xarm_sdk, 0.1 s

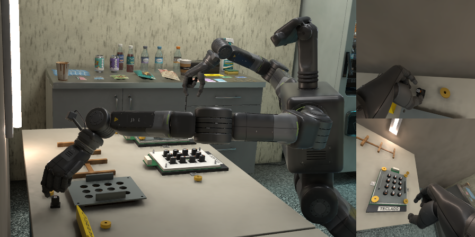R 449 -369 188, 0 1 -100, 100 0 0, 19, tips 15 24 124, 15 70 125, 6 44 74, -10 40 66, -22 40 59. L 729 425 47, 22 -13 -97, -50 -86 0, 19, tips 14 -24 125, 15 -71 126, 7 -44 74, -10 -40 66, -21 -39 59. Base. Camera 273 1536 568, 12 -96 -25, -99 -14 6
right.set_servo_cartesian([449.1, -368.5, 187.6, 179.9, -0.3, 89.9])
right.set_gripper_position(165)
right.move_thumb(15.0, 23.5, 124.3)
right.move_index(15.4, 70.4, 125.3)
right.move_middle(6.3, 43.9, 74.2)
right.move_ring(-10.0, 40.2, 66.3)
right.move_little(-21.7, 39.6, 59.0)
left.set_servo_cartesian([728.6, 424.7, 47.4, 179.7, -15.0, -30.1])
left.set_gripper_position(164)
left.move_thumb(14.4, -23.6, 124.7)
left.move_index(15.0, -70.7, 125.6)
left.move_middle(6.6, -43.6, 74.4)
left.move_ring(-9.7, -39.9, 66.0)
left.move_little(-21.2, -38.9, 59.3)
base.move(0.0, 0.0, 0.0)

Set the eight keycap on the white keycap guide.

right.set_servo_cartesian([449.1, -368.6, 187.5, 179.9, -0.3, 89.9])
right.set_gripper_position(163)
right.move_thumb(15.2, 23.3, 124.3)
right.move_index(15.3, 69.4, 125.3)
right.move_middle(6.3, 44.0, 74.4)
right.move_ring(-10.1, 40.2, 65.7)
right.move_little(-21.8, 39.7, 59.1)
left.set_servo_cartesian([728.6, 424.4, 41.3, 179.7, -15.0, -30.1])
left.set_gripper_position(114)
left.move_thumb(15.4, -29.5, 124.7)
left.move_index(15.0, -64.7, 125.6)
left.move_middle(6.6, -43.7, 74.6)
left.move_ring(-9.8, -40.4, 65.5)
left.move_little(-21.0, -39.6, 58.5)
base.move(0.1, -0.1, 0.0)
